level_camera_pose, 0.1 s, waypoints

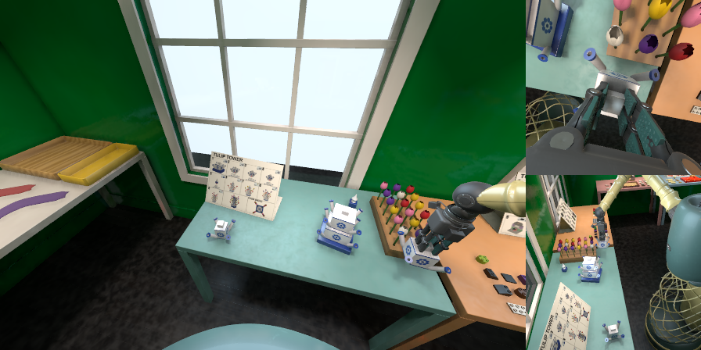R 571 581 355, 0 100 1, 95 1 -31, 28. Base. Camera 793, 0 61 79, 100 0 0
R643645339500600501595501469028 B500500500

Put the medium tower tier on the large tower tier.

R631627348500600501595501470016 B500500499
